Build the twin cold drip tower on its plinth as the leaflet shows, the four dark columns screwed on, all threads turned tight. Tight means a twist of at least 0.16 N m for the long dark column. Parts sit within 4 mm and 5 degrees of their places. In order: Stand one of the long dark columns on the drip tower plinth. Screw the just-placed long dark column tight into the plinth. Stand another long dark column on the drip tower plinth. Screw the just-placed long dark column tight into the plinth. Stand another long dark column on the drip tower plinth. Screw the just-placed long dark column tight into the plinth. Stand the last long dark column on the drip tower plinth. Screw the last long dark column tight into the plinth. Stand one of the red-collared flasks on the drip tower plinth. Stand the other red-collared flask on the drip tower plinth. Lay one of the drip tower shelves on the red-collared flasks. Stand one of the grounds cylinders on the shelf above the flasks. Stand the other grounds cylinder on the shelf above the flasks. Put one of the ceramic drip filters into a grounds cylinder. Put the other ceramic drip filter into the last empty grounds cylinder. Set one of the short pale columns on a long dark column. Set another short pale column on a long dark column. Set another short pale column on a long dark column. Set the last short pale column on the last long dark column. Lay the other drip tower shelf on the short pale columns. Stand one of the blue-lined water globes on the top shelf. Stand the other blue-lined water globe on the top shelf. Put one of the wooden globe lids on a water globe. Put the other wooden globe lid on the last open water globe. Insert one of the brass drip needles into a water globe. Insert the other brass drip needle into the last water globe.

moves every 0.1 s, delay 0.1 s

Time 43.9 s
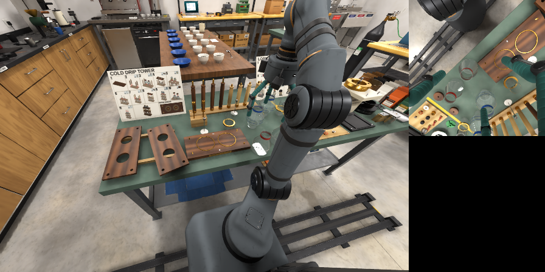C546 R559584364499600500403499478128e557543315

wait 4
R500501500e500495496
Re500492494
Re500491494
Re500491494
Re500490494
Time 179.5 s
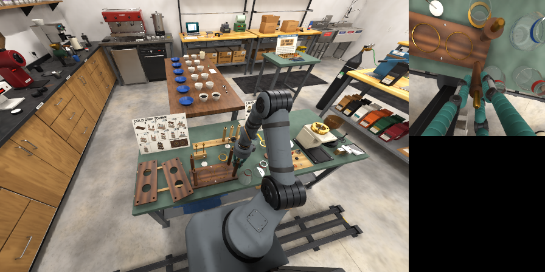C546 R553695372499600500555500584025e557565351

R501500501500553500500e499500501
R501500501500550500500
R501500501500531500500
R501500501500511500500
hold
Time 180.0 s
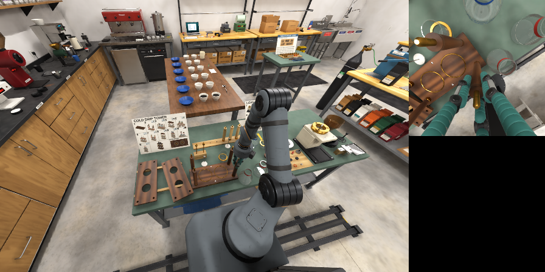C546 R553694372500600500595500530025e556565352

hold
R501500501500495500513
R501500501500487500500
R501500501500469500500
R500500500500453500500
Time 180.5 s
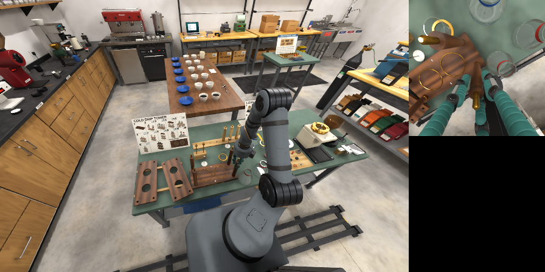C546 R553694372499600500586500552038e556565352

R500500500500447500500
R500500500501446500500
R500500500501446500500
R500500500500446499500
R500500500500445499500
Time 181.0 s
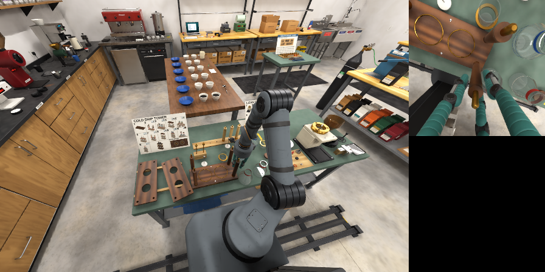C546 R553694372500600500501500600038e557565351

R499500500500445500500e502502495
R500500500500446500500
R501500500500446500500
R500500500499446500500
R500500500499446500500
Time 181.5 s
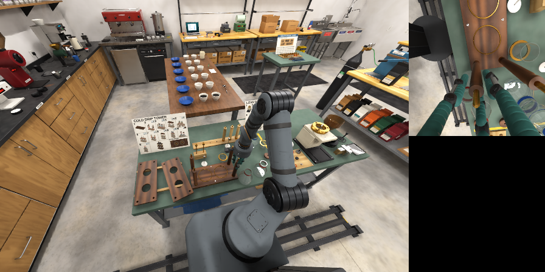C546 R553694372500600499414500551038e557566349

R500500500500445500500
R500500500500445500500
R500500500500445500500
R500500500500446500500
R500500500500446500500
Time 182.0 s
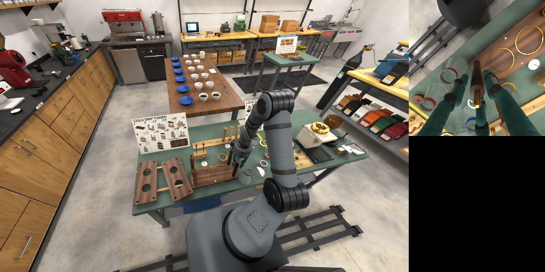C546 R553694372500600499412500452038e557566349

R500500500500445499500
R500500500500445499500
R499500500500446500500e501501497
R500500500500446500500
R501500499500446500500
